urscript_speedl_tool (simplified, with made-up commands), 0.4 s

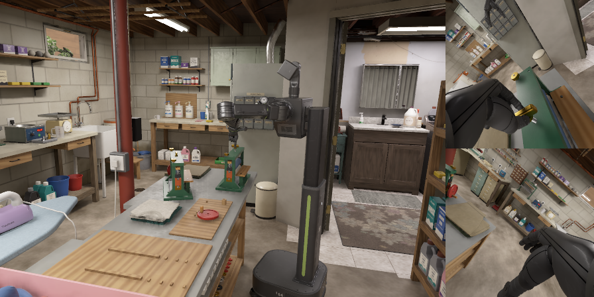R 215 280 2540, -18 98 -5, -97 -17 17, 80, tips 13 -7 104, 17 86 105, 3 85 105, -11 86 102, -23 85 87. L 91 401 2048, 2 100 5, -2 5 -100, 0, tips 13 -31 104, 13 -51 105, 5 -37 53, -9 -35 47, -18 -35 43. Base. Camera 667, 0 20 98, 100 -2 0

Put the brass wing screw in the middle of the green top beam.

right: speedl(in_tool([0.000, 0.000, 0.000, 0.00, 0.00, 0.00]), a=5)
right: rq_move(0)
right: set_thumb([0.000, 0.000, 0.000])
right: set_index([0.000, 0.000, 0.000])
right: set_middle([0.000, 0.000, 0.000])
right: set_ring([0.000, 0.000, 0.000])
right: set_little([0.000, 0.000, 0.000])
left: speedl(in_tool([0.001, 0.002, 0.018, 0.00, 0.00, 0.00]), a=5)
left: rq_move(255)
left: set_thumb([0.000, 0.000, 0.000])
left: set_index([0.000, 0.000, 0.000])
left: set_middle([0.000, 0.000, 0.000])
left: set_ring([0.000, 0.000, 0.000])
left: set_little([0.000, 0.000, 0.000])
set_base([0.000, 0.000, 0.000])
